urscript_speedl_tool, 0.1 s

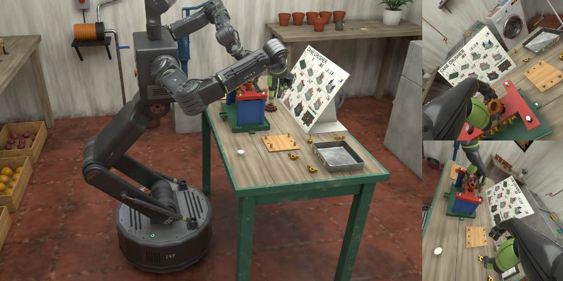R 225 556 1259, -2 100 0, 42 1 91, 44, tips 15 17 124, 24 77 125, 6 76 125, -10 40 66, -21 39 60. L 162 608 1544, 0 100 0, -99 0 -16, 28, tips 15 -24 124, 24 -67 125, 6 -68 125, -10 -43 56, -22 -42 51. Base. Camera 1615, 0 50 86, 100 0 0

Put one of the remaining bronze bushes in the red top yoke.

speedl(in_tool([0.000, 0.000, 0.000, 0.00, 0.00, 0.00]), a=5) # right
rq_move(136) # right
set_thumb([0.000, 0.000, 0.000]) # right
set_index([0.000, 0.000, 0.000]) # right
set_middle([0.000, 0.000, 0.000]) # right
set_ring([0.000, 0.000, 0.000]) # right
set_little([0.000, 0.000, 0.000]) # right
speedl(in_tool([0.001, -0.004, 0.038, 0.00, 0.00, 0.00]), a=5) # left
rq_move(219) # left
set_thumb([0.000, 0.000, 0.000]) # left
set_index([0.000, 0.000, 0.000]) # left
set_middle([0.000, 0.000, 0.000]) # left
set_ring([0.000, 0.000, 0.000]) # left
set_little([0.000, 0.000, 0.000]) # left
set_base([0.000, 0.000, 0.00])
